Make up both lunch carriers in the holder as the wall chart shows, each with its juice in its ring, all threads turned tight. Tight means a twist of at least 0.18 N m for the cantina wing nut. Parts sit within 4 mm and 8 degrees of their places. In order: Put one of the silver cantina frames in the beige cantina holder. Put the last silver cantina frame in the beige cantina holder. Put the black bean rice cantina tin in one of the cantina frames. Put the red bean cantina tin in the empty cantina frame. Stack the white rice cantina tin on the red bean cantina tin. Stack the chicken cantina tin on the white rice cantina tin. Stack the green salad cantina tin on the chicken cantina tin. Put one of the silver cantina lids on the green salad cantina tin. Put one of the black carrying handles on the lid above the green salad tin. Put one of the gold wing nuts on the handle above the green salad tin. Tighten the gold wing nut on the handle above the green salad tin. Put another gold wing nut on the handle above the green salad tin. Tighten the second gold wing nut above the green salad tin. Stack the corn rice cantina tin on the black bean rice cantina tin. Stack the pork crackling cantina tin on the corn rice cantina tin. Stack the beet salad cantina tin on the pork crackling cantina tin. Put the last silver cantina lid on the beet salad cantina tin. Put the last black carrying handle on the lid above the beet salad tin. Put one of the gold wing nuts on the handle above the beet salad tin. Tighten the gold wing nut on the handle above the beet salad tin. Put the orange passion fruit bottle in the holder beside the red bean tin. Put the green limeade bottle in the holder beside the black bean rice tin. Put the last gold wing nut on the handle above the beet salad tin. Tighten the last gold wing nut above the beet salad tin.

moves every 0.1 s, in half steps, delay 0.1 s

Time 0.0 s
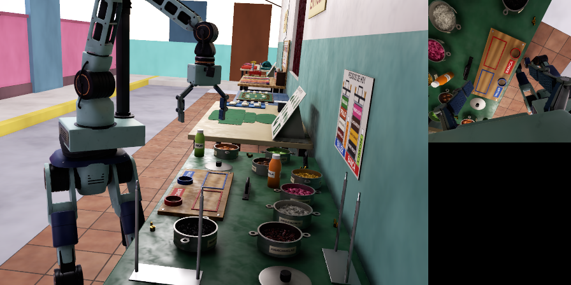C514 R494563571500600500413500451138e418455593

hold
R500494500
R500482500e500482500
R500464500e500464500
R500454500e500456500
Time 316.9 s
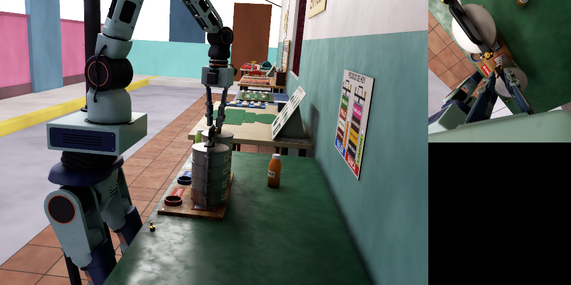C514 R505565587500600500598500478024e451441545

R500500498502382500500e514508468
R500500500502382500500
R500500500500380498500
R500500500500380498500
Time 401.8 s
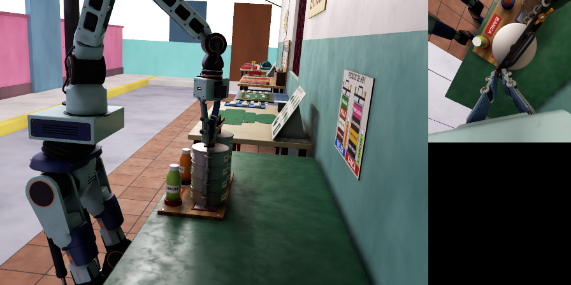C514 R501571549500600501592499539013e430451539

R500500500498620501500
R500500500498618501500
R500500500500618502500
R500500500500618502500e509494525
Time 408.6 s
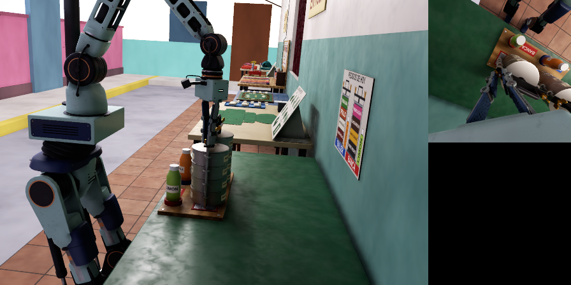C514 R501571549500600501441500581015e437445570

R500500500
hold
hold
hold
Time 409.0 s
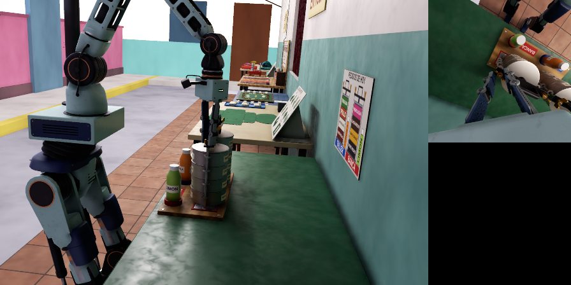C514 R501571549500600500442500581024e437445571

R500476500
R500452500
R500432500
R497424495
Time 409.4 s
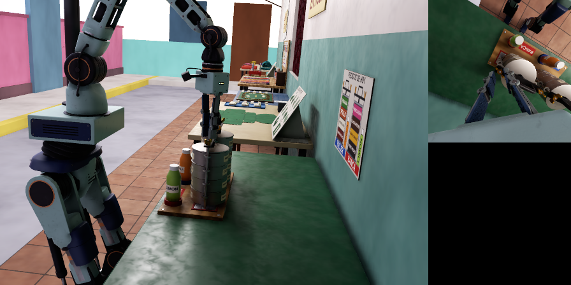C514 R501562550500600500442500581024e432443572

R491432479
R479446460
R468464435
R458478418500500500540
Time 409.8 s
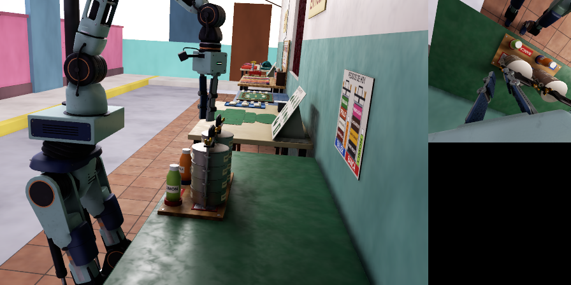C514 R496550541500600500442500581024e424440571

R453484411500500502540
R455484413500500502540
R462486425500500500540
R467488439500500500533
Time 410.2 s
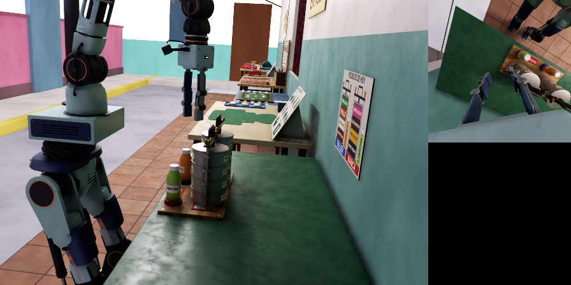C514 R487547523500600501442499581061e421440567

R479492458
R488496474
R495498488
hold
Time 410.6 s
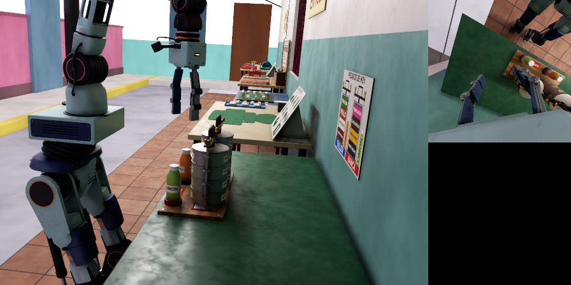C514 R483545516500600501442499581080e421440566

hold
hold
hold
hold
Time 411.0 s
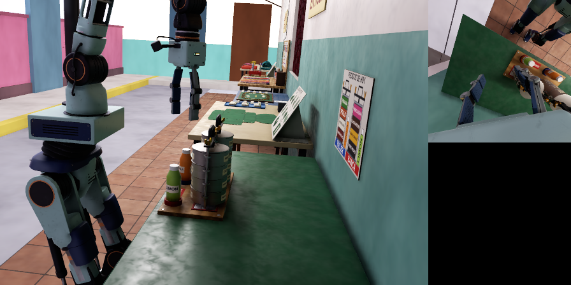C514 R483545516500600501442500581080e421440566

hold
hold
hold
hold
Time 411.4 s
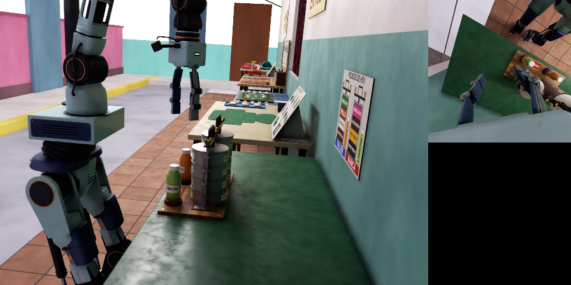C514 R483545516500600501442500581080e421440566

done
